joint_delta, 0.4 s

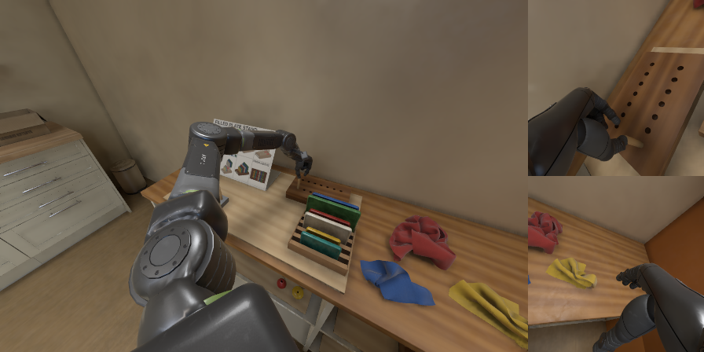R joints 111 49 -92 108 -106 80 -119, 502 -190 313, 0 0 -100, 100 0 0, 96, tips 15 -12 123, 21 106 124, 4 106 125, -13 107 122, -28 104 102. L joints 105 73 -121 70 105 -37 -8, 524 560 126, 0 0 -100, -100 0 0, 9, tips 15 -30 124, 15 -65 126, 7 -43 74, -10 -40 66, -21 -39 60. Torso joints 323. Base. Head 60 36. Camera 45 76 609, 40 70 -59, 86 -51 -2

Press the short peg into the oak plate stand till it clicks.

R500498500498500500500500 L477500500496509519490502t500502500i500500500m500499499r500500500l500500500 B500500500
